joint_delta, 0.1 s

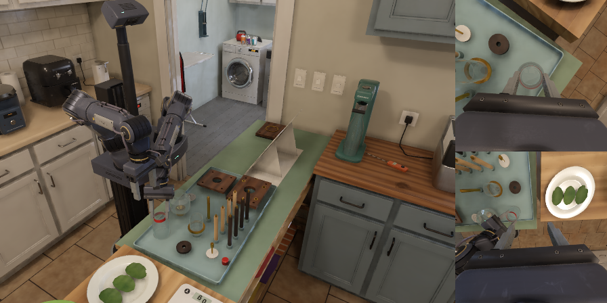R joints 48 26 45 65 -38 93 -12, 468 -462 1179, 0 0 -100, 4 -100 0, 68. L joints -49 79 17 54 -36 47 14, 418 -360 963, 19 -33 -93, -87 -49 0, 47. Torso joints 588. Base. Camera 1094 -1046 1817, -41 75 -51, 87 49 2

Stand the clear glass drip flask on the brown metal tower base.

L499494502500502505499494 B500500500
